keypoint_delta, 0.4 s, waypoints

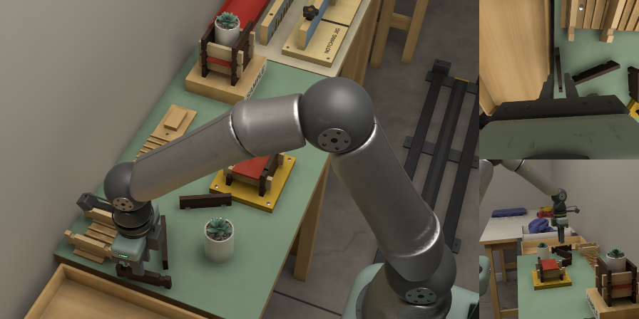R -154 1071 673, 0 100 0, 25 0 97, 20. Camera 1135, 2 76 65, 100 -2 0

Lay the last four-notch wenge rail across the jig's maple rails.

R501528501499500495502500504
